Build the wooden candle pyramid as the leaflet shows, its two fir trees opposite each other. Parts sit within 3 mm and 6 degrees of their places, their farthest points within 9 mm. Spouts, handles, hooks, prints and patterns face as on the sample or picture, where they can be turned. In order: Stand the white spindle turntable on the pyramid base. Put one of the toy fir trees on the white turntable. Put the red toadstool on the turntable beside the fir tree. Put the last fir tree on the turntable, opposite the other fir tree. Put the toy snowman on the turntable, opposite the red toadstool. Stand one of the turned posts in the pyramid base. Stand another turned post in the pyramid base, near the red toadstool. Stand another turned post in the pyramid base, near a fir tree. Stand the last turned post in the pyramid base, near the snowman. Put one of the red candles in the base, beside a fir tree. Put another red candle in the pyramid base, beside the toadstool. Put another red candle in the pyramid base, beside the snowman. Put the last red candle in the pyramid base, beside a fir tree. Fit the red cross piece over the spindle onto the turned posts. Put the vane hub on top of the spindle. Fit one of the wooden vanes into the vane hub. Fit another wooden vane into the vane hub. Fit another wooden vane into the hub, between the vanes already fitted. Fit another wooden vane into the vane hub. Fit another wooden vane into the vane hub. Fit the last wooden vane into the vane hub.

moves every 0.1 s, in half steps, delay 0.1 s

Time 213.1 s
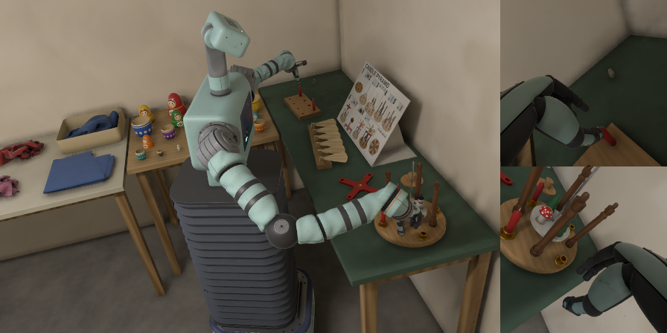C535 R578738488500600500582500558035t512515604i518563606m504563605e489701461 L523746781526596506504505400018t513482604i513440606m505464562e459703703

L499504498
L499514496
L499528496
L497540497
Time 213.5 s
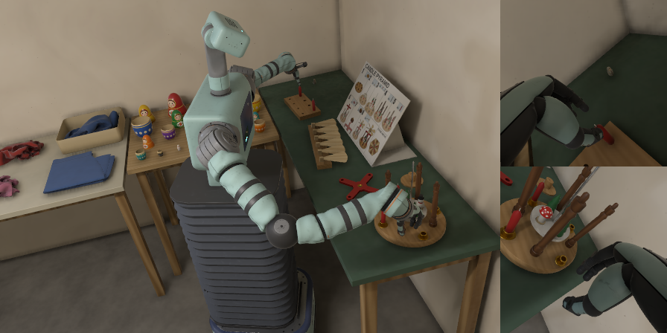C535 R578738488500600500582500558035t512515604i518563606m504563605e489701461 L523750781526597506504505400018t513482604i513440606m505464562e460705702

L497540497t500495501i500506500
L499530498
L499518498t500495500i500506500
Lt500494500i500506500
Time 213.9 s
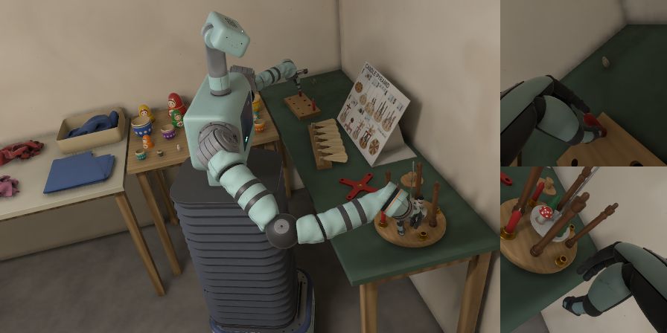C535 R578738488500600500582500558035t512515604i518563606m504563605e489701461 L523757781526596506504505400011t513478605i513445606m505464562e462707701

L496498498t500494500i501506500
Lt500495500i501507500
Lt500494500i501507500
Lt500497499i500504499
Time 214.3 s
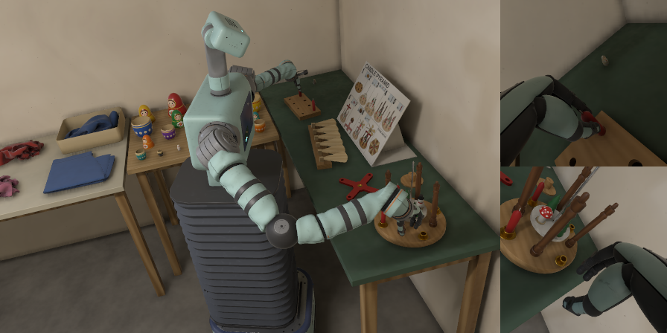C535 R578738488500600500582500558035t512515604i518563606m504563605e489701461 L523758781526596506504505400004t513473605i513450607m505464562e462708701

Lt501492497i501507497m500500499
L499496498t501488496i502511495m500500497
L499492498t501488496
L499484498t501488496i502512496m500500497
